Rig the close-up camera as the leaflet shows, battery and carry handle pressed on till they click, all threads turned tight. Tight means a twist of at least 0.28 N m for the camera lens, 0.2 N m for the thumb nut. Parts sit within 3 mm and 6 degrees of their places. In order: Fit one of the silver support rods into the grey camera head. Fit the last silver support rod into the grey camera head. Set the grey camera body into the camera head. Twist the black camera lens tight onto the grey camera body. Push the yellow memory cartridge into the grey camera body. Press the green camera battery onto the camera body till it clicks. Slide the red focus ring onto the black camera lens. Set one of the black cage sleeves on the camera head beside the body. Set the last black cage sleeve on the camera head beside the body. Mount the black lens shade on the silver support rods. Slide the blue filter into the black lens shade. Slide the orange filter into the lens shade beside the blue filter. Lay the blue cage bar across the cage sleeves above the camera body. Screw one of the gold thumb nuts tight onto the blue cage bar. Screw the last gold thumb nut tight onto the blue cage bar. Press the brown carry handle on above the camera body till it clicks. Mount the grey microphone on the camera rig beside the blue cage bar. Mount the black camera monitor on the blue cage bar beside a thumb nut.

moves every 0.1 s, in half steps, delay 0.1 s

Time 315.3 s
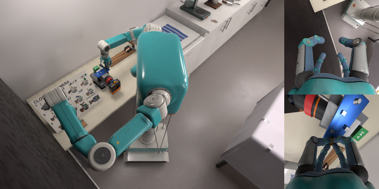C556 R435768500496600503457496590012t500488621i513500622m500513622r486500621e490722547 L416700346500600500529500596053t500533623i533500623m500467623r467500623e464665295

hold
Rm500485491
Rt500504498i490500494m500490494r510500495
Rt500497501i500500499m500500499r500500499
Rt500491502i507500501m500508501r493500502
Rt500490503i509500502m500509502r492500503
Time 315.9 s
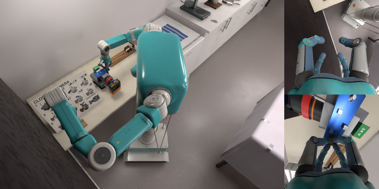C556 R435768500496600503462496592012t500488620i514500622m500514621r486500621e490723546 L416700346500600500529500596053t500533623i533500623m500467623r467500623e464665295

Rt500488503i510500502m500510502r491500503
Rt500490503i505500501m500504501r494500501
Rt500498500i501500500r498500500
R503494500500500500500t500502500r501500500
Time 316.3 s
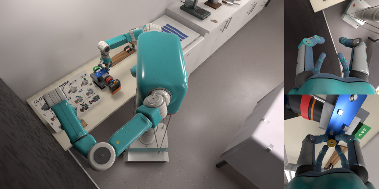C556 R435769500496600503462496593034t500476624i523500623m500522623r477500624e490723546 L416700346500600500529500596053t500533623i533500623m500467623r467500623e464665295

R501488501m500499500
R501480501500492500500
R500484500501458499500
R500492500503422497500
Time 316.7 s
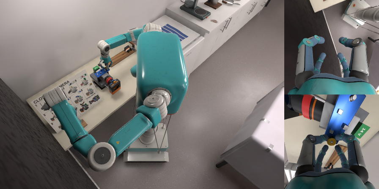C556 R435767500497600503460496592030t500478623i522500623m500522623r478500624e490723547 L416700346500600500529500596053t500533623i533500623m500467623r467500623e464665295

R500498500504404498500
R501498501504402498500
R503496500503402497500
R501496499503400497500
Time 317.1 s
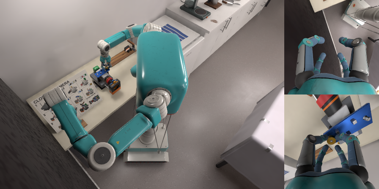C556 R435766500496600503414495550030t500478623i522500623m500522623r479500624e487716550 L416700346500600500529500596053t500533623i533500623m500467623r467500623e464665295

R501498499503400497500
R503498500503400497500
R503498500503400497500
R501498501503406497500
